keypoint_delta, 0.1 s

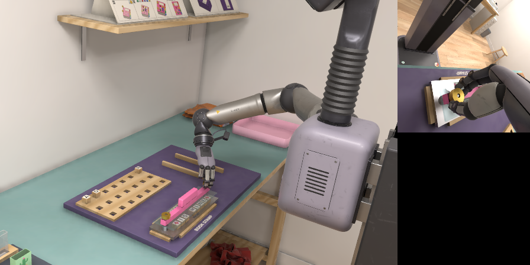R 94 643 1248, 0 100 1, 16 1 -99, 17, tips 12 24 104, 20 54 105, 5 53 105, -8 36 46. Base. Camera 726, 4 36 93, 99 -11 0

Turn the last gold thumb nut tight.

R502500500514500481483499515t503509498i499494499m500497499r500500500 B500500500
